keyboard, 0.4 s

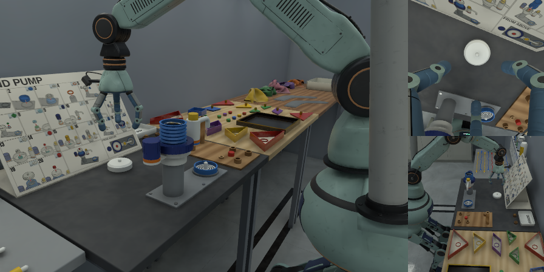R -236 232 798, 1 100 -1, 68 0 74, 82, tips 0 -49 147, 43 25 147, -43 25 147. Base. Camera 376, 1 31 95, 100 -4 0

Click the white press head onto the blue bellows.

> a3 f69 w2 q7 x1
